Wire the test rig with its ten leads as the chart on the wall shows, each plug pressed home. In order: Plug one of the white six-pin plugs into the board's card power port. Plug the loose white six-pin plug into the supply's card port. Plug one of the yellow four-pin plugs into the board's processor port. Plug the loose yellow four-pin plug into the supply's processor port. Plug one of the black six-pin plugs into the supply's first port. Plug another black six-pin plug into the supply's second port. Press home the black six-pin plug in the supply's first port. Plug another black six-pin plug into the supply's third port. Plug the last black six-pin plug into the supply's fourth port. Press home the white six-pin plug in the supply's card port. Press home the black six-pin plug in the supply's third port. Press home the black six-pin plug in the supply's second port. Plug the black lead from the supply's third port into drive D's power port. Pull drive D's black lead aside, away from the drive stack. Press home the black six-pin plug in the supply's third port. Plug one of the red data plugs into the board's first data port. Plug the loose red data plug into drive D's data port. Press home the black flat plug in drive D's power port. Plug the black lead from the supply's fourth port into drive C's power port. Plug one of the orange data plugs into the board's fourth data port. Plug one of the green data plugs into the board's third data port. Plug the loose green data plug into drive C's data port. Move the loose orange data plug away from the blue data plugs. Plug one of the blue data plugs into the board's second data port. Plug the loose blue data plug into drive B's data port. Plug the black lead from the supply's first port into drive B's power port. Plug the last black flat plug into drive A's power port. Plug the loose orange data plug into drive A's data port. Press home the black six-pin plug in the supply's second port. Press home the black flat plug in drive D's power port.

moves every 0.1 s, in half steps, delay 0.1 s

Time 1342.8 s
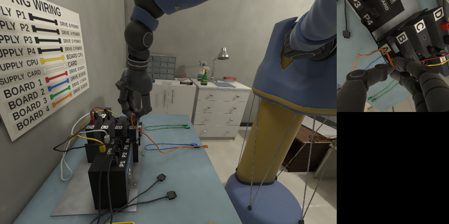C524 R470559381490598520415482549000t500491675i515510678m485503676e580443331

R518458507497512503500
R528460512493522507500
R534470515490530510500
R535482516490534510500e517470503
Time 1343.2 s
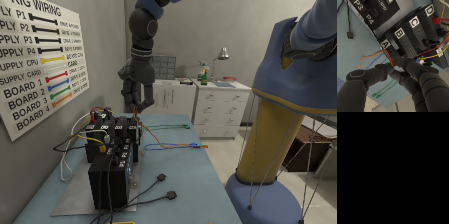C524 R474552382489598518420481556000t500491675i515510678m485503676e584437331

R535490519491536511500e518478499
R534490517493534513500e523484495
R534488517494534514500e528486492
R534488517494536514500
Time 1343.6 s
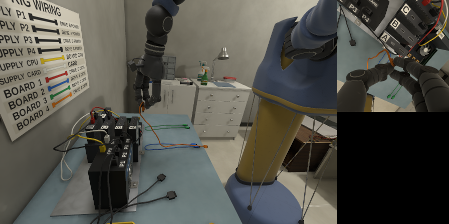C524 R481549385485598514439479576000t500491675i515510678m485503676e590431330

R531490517494536511500
R528492517496536510500
R525494520496538507500
R522494520496538504500
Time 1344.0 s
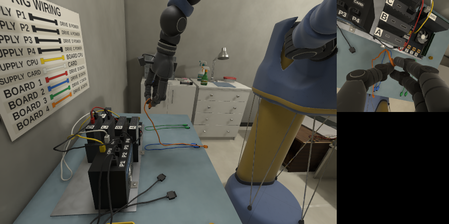C524 R487548388480597515463479591000t500491675i515510678m485503676e597427328

R518494521497538503500
R515496521496538501500
R512498521494536500500
R511498523493536498500e471478525
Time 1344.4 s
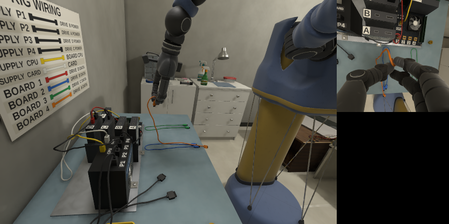C524 R491547393482597517491481598000t500491675i515510678m485503676e598424329

R510498524493538498500e469474531
R507498524492538497500e464476532
R505498523492536497500
R504498524490536498500
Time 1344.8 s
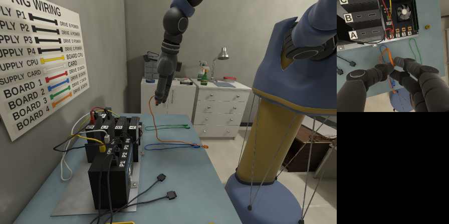C524 R493548397488598516519487597000t500491675i515510678m485503676e593418335

R504500524489536497500
R504500524489536497500
R503500525487536498500
R503500525489536500500
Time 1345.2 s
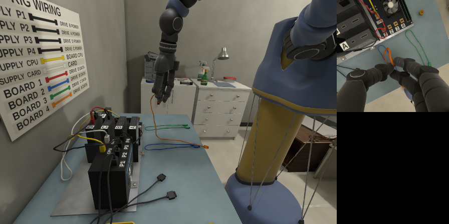C524 R493548402493599511545493589000t500491675i515510678m485503676e585412343

R503502525489538500500
R503502523489538500500e463478548
R501502524489536500500
R501502527490536501500
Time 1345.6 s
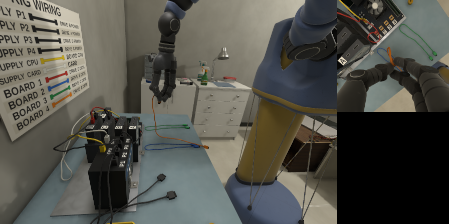C524 R493549406495600503568501573000t500491675i515510678m485503676e579407352

R500504525489536503500
R500506525489536503500
R498506527490536501500
R495506524489536500500
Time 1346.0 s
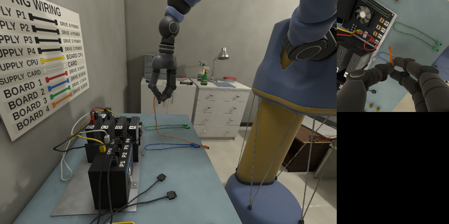C524 R493551411494600497585507552000t500491675i515510678m485503676e573403361

R494508525489536500500
R493510527489536500500
R491512528490538498500e460496548
R490514527490538498500
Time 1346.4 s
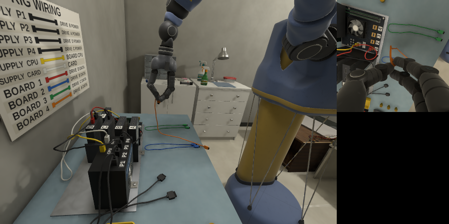C524 R491553416493599490596510526000t500491675i515510678m485503676e567400370

R487516527489536500500
R486518528487536498500
R484518530487536498500
R483518528489536500500
